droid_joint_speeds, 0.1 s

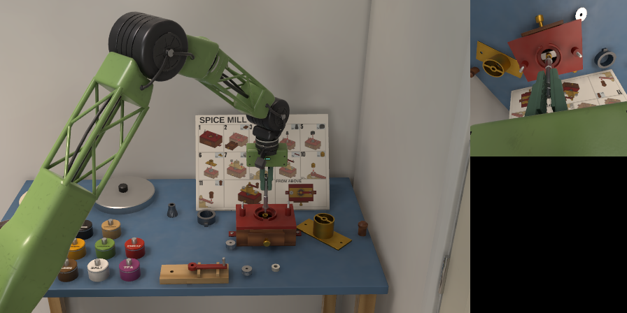R joints 5 39 92 0 50 -43, 903 -78 151, 0 0 -100, -61 79 0, 8. Torso joints 565. Base. Camera -285 -900 1002, 70 55 -46, 61 -79 -1

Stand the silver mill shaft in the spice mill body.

[0.00, 0.02, 0.02, 0.00, -0.04, 0.00, 1.00, 0.000, 0.000, 0.000, 0.00]
